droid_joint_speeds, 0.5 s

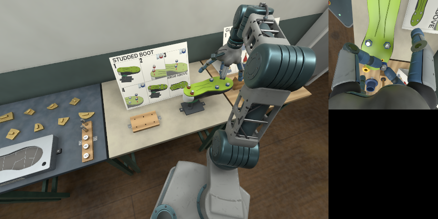R joints -16 -1 16 86 -1 79 10, 595 157 1007, -1 0 -100, 99 14 -1, 14, tips 0 -17 127, 99 0 155, 0 17 126, -98 0 155. Torso joints 534. Base. Head 25 57. Camera 3 192 1493, 49 23 -84, 43 -90 0

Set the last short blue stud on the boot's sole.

[0.04, 0.01, 0.09, 0.02, 0.04, -0.10, -0.06, 1.00, 0.000, 0.000, 0.000, 0.000, 0.000, 0.000, 0.000, 0.000, 0.000, 0.000, 0.000, 0.000, 0.000, 0.000, 0.000, 0.000, 0.00, 0.00]
